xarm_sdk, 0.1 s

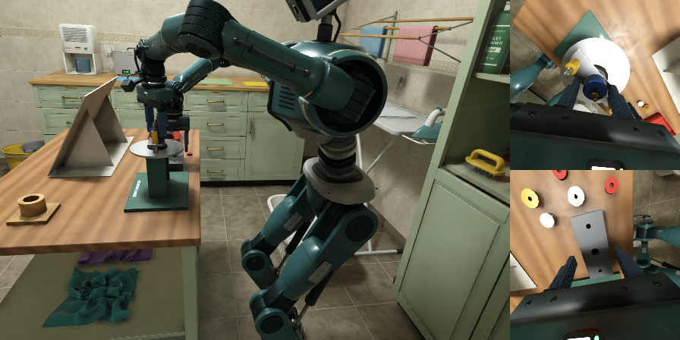R 444 -250 64, -1 0 -100, -100 -2 1, 70. L 474 -41 196, 1 0 -100, 61 -79 1, 52. Base. Camera 353 859 469, -17 -90 -40, -99 16 6
right.set_servo_cartesian([443.7, -250.2, 64.2, 179.7, 0.0, -88.7])
right.set_gripper_position(543)
left.set_servo_cartesian([474.4, -41.1, 195.9, 179.7, -0.2, 37.6])
left.set_gripper_position(399)
base.move(0.0, 0.0, 0.0)

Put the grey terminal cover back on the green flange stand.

right.set_servo_cartesian([443.7, -250.2, 46.2, 179.7, 0.0, -88.7])
left.set_servo_cartesian([474.4, -41.0, 224.9, 179.6, -0.2, 37.6])
base.move(0.0, 0.1, 0.0)
